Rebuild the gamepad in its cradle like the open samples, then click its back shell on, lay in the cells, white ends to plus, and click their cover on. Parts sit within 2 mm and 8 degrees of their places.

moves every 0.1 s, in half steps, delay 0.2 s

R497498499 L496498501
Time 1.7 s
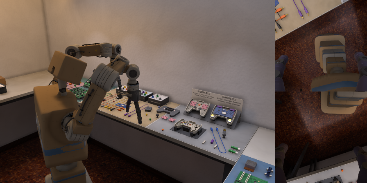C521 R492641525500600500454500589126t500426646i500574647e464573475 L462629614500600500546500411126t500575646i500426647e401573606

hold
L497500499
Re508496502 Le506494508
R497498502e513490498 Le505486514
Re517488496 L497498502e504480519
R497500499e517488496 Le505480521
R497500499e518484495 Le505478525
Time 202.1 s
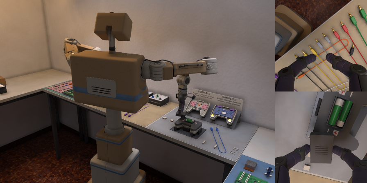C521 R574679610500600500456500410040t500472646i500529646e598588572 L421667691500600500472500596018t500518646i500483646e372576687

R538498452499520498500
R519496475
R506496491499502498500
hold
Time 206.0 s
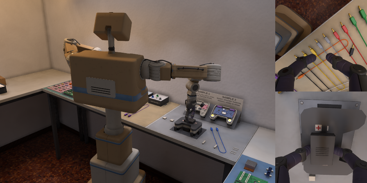C521 R584685598501600500438501422036t500475644i500528644e598592553 L420667691500600500472500596018t500518646i500483646e372576687

R498494497t500519494i500470490
Rt500513497i500479495
Rt500507499i500489499
Rt500501501i500498501
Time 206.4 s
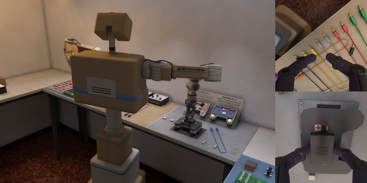C521 R584684598500600500438500422037t500474645i500528645e598592552 L421667691500600500472500596018t500518646i500483646e372576687

Rt500501500
Ri500498500
Rt500501500i500499500
Rt500500499i500500499
Rt500497500i500502500
Rt500495500i500505500
Rt500494500i500505500
Rt500496500i500503500
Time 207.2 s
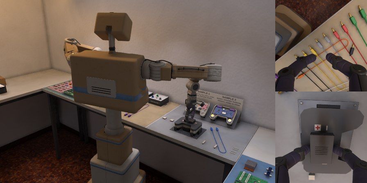C521 R584684598500600500438500422043t500471646i500530646e598592552 L421667691500600500472500596018t500518646i500483646e372576687

hold
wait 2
R496482498t500488500i500512500
R496466501t500484500i500516500
R481458511e501480516 Le503498501
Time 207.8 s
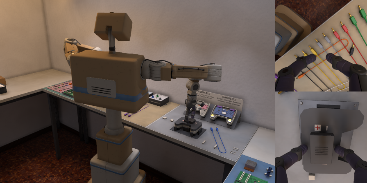C521 R584684598500600500438500422052t500465646i500534647e598592552 L421667691500600500472500596018t500518646i500483646e372576687

R464460525
R444464543
R432470553t500499500e500468592
R425478556i500501500e492464605
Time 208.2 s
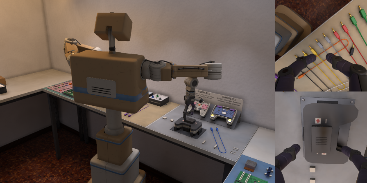C521 R581677600500600501438501422082t500450646i500549647e598589555 L421667691500600500472500596018t500518646i500483646e372576687

R430486550e488470596
R447492536
R464494525
R481498511
